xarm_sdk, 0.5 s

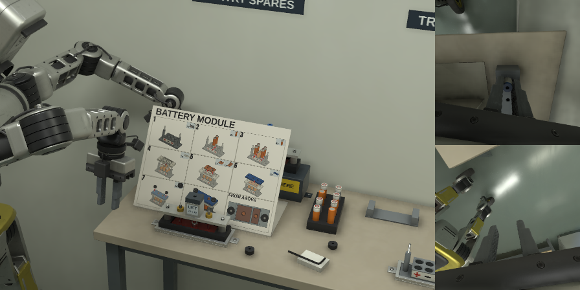R 348 27 196, -5 -17 -98, 95 -30 0, 32. L 384 538 46, 0 0 -100, 41 91 0, 14. Base. Camera 842 -1295 1078, -15 88 -46, 98 18 3
right.set_servo_cartesian([348.3, 27.0, 195.9, -179.9, 10.1, 72.5])
right.set_gripper_position(244)
left.set_servo_cartesian([384.2, 538.1, 46.4, -179.9, 0.3, 155.8])
left.set_gripper_position(112)
base.move(0.0, 0.0, 0.0)

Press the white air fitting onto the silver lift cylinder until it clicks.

right.set_servo_cartesian([348.2, 27.1, 195.9, -179.9, 10.1, 72.5])
left.set_servo_cartesian([386.6, 541.0, 99.2, -179.9, 0.3, 155.8])
left.set_gripper_position(0)
base.move(-0.1, 0.0, 0.0)
